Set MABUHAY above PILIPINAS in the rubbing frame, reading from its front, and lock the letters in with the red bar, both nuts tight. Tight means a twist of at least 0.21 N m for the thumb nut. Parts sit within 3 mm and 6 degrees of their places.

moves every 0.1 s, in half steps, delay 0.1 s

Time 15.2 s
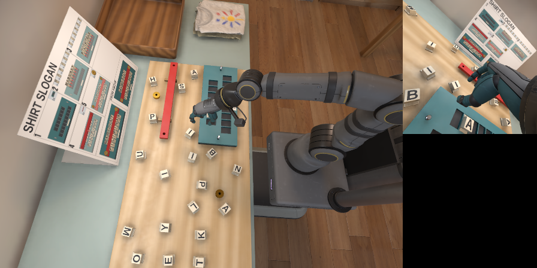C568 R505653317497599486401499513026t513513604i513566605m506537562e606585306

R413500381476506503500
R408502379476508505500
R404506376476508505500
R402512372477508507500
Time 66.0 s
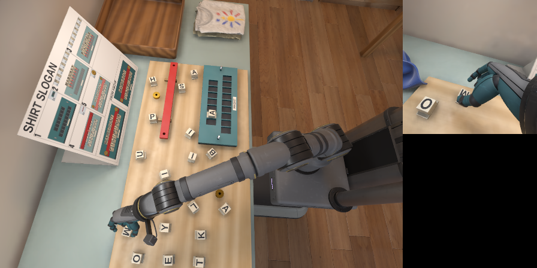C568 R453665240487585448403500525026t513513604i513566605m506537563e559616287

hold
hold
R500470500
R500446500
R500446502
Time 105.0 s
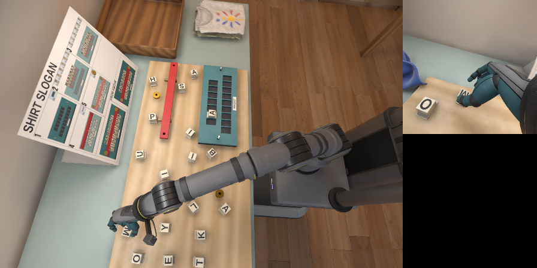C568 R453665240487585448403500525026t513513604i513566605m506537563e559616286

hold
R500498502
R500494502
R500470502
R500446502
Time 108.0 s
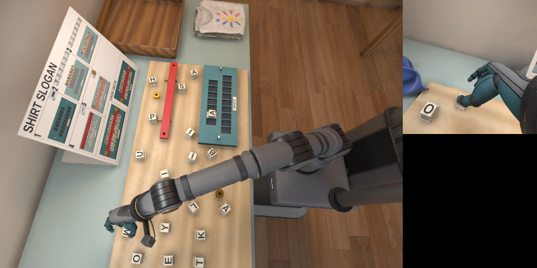C568 R453657240487585448403500525026t513513604i513566605m506537563e560615286

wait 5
R500512502
R500528502
R500540502
R500538502
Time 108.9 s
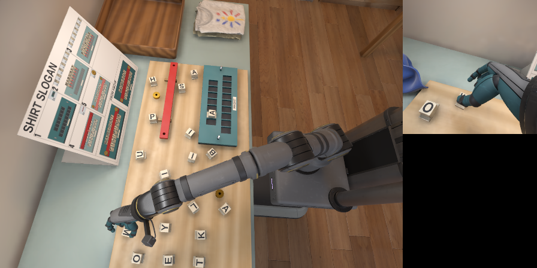C568 R453661240487585448403500525026t513513604i513566605m506537563e559616286

R500524502
hold
R500502502
hold
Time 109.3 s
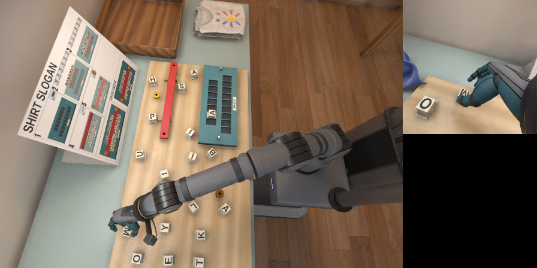C568 R453665240487585448403500525026t513513604i513566605m506537563e559616286

hold
R500470502
R502446502
R502446502
hold
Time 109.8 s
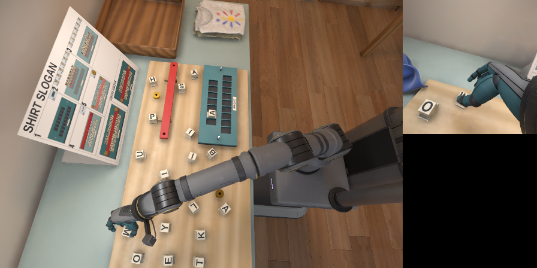C568 R453659240487585448403500525026t513513604i513566605m506537563e559615286

hold
hold
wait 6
R500512502
R500528502
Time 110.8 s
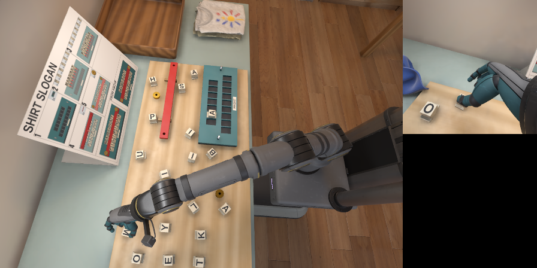C568 R453658240487585448403500525026t513513604i513566605m506537563e560615286

R500538500
R500538500
R500524500
R500512502
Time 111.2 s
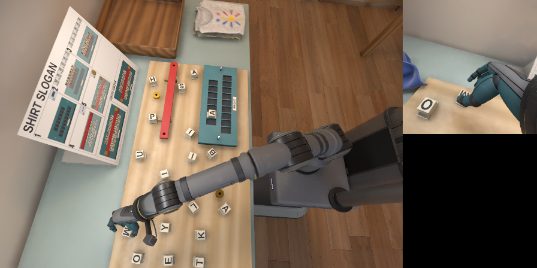C568 R453664240487585448403500525026t513513604i513566605m506537563e559616286

hold
hold
hold
R500470502
R500446502
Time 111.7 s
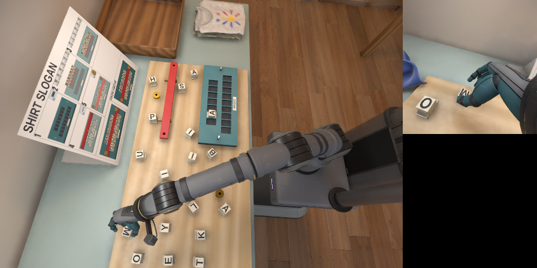C568 R453664240487585448403500525026t513513604i513566605m506537563e559616286

R500446502
hold
hold
hold
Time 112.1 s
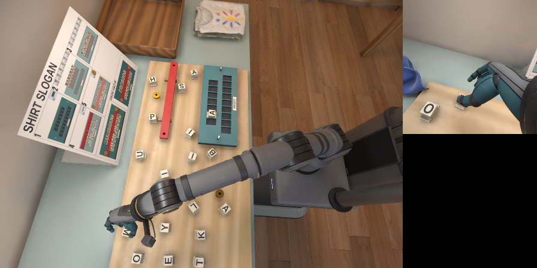C568 R453657240487585448403500525026t513513604i513566605m506537563e560615286

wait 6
R500512502
R500528502
R500538502
R500538502
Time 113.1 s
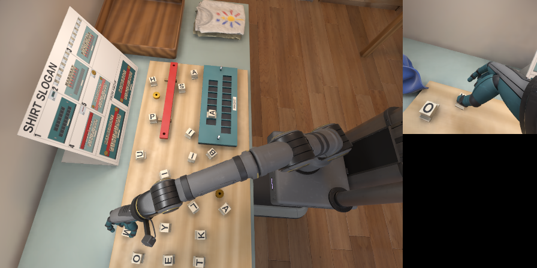C568 R453660240487585448403500525026t513513604i513566605m506537563e559616286

R500524500
R500512500
hold
hold
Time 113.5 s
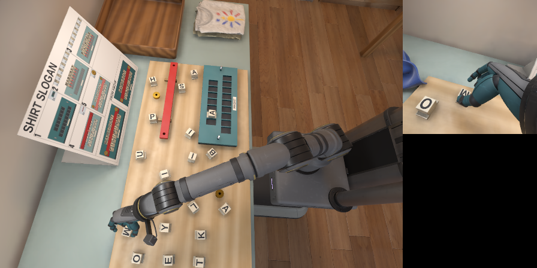C568 R453665240487585448403500525026t513513604i513566605m506537563e559616286

hold
R500470502
R500446502
R500448502
R500472502
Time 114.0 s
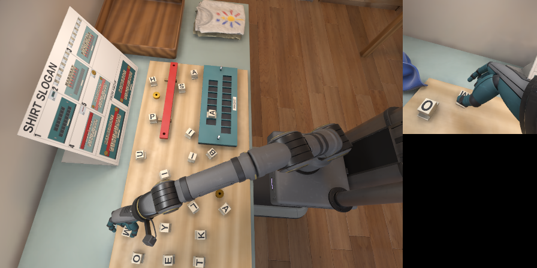C568 R453661240487585448403500525026t513513604i513566605m506537563e559616286

R500492502
hold
hold
hold
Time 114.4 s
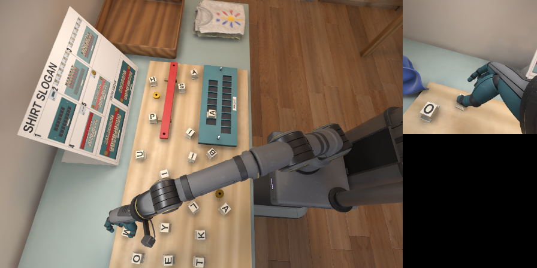C568 R453657240487585448403500525026t513513604i513566605m506537563e560615286

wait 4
R500512502
R500528502
R500538502
R500538502
R500526502
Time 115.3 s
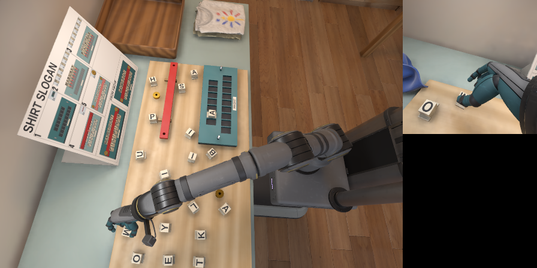C568 R453661240487585448403500525026t513513604i513566605m506537563e559616286

hold
hold
hold
R500470502
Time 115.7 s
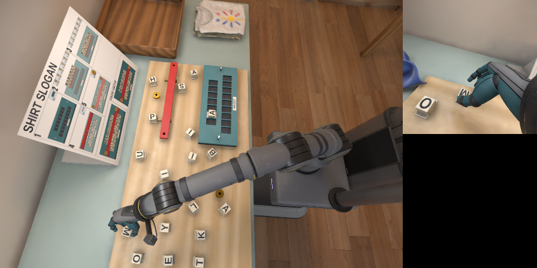C568 R453665240487585448403500525026t513513604i513566605m506537563e559616286

R500444502
R500446502
hold
R500492500
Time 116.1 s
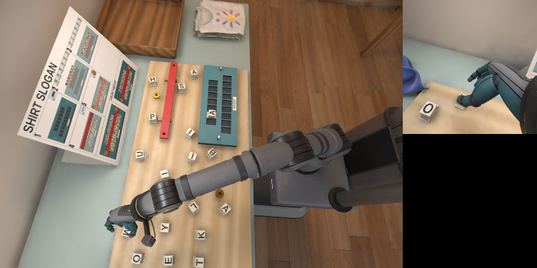C568 R453658240487585448403500525026t513513604i513566605m506537563e560615286

hold
hold
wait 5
R500514502
R500528502
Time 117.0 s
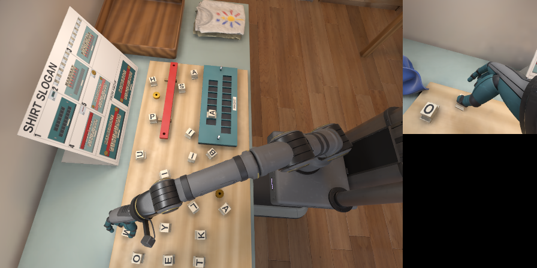C568 R453658240487585448403500525026t513513604i513566605m506537563e560615286

R500540502
R500538502
R500526502
hold
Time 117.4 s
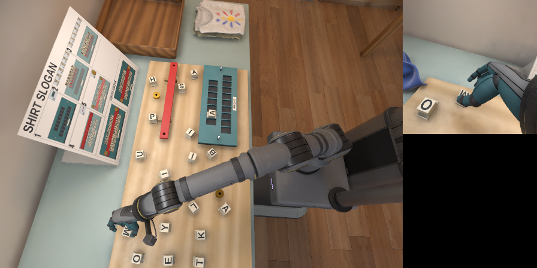C568 R453664240487585448403500525026t513513604i513566605m506537563e559616286

hold
hold
R502470502
R500446502
R500446502
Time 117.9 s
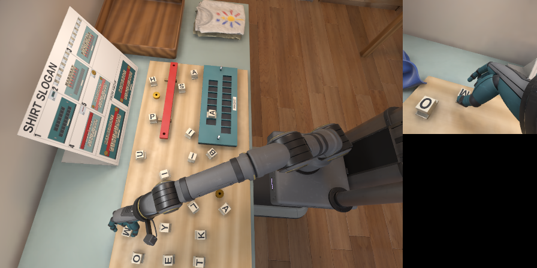C568 R453662240487585448403500525026t513513604i513566605m506537563e559615286

hold
hold
hold
hold
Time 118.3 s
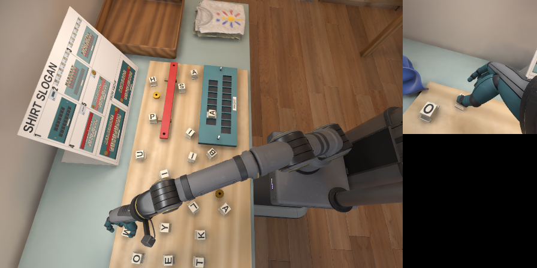C568 R453657240487585448403500525026t513513604i513566605m506537563e560615286

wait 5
R500512502
R500526502
R500538500
R500538500
R500526500
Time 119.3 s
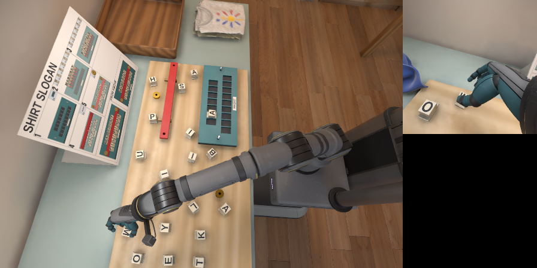C568 R453662240487585448403500525026t513513604i513566605m506537563e559616286

hold
hold
hold
R502470502
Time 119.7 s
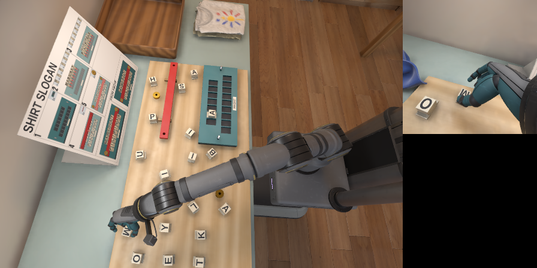C568 R453665240487585448403500525026t513513604i513566605m506537563e559616286

R502446502
R500448502
R500472502
hold
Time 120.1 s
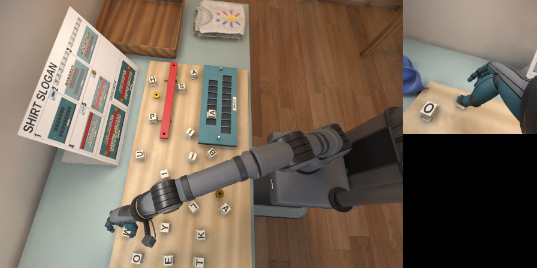C568 R453658240487585448403500525026t513513604i513566605m506537563e560615286

hold
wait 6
R500512502
R500528502
R500538502
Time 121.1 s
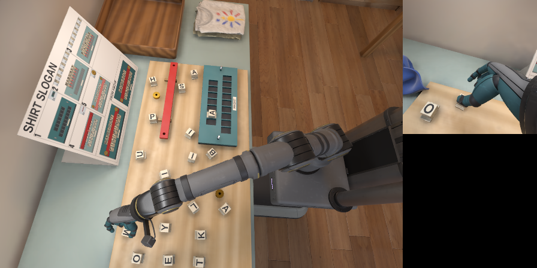C568 R453658240487585448403500525026t513513604i513566605m506537563e560615286

R500538502
R500524502
R500512502
hold
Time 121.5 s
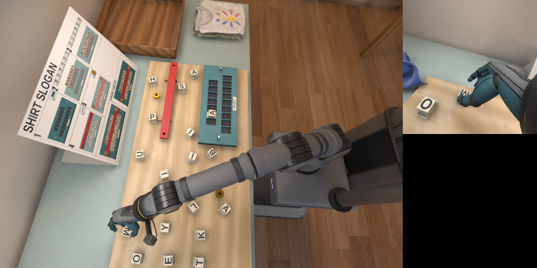C568 R453665240487585448403500525026t513513604i513566605m506537563e559616286

hold
hold
R500470502
R500446502
R500446502
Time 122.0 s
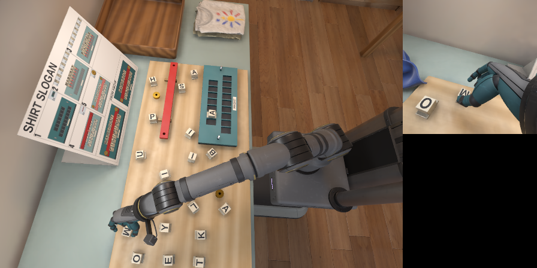C568 R453664240487585448403500525026t513513604i513566605m506537563e559616286

hold
hold
hold
hold
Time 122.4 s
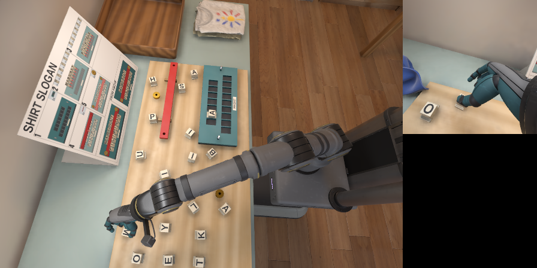C568 R453657240487585448403500525026t513513604i513566605m506537563e560615286

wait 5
R500512502
R500528502
R500538502
R500538500
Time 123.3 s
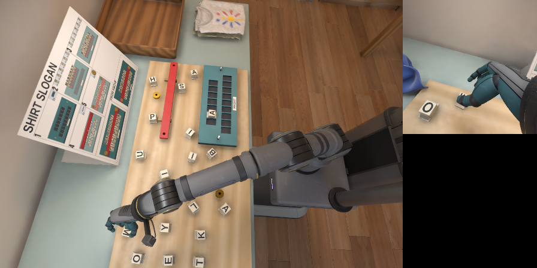C568 R453660240487585448403500525026t513513604i513566605m506537563e559615286

R500524500
hold
R500502502
hold
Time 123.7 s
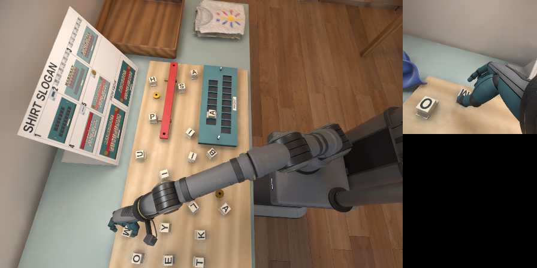C568 R453665240487585448403500525026t513513604i513566605m506537563e559616286

hold
R500470502
R500446502
R502448502
R502472502
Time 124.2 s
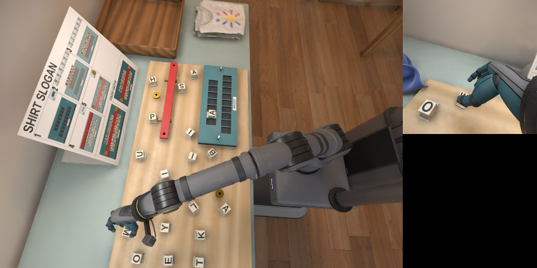C568 R453659240487585448403500525026t513513604i513566605m506537563e559616286

hold
hold
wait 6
R500512502
R500528502
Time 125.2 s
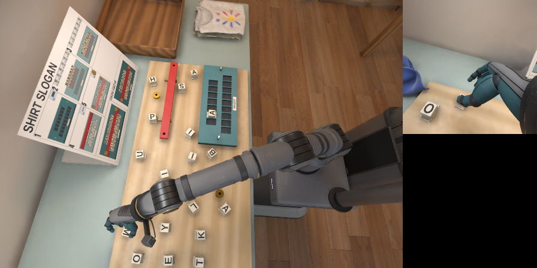C568 R453657240487585448403500525026t513513604i513566605m506537563e560615286

R500538502
R500538502
R500524502
R500512502
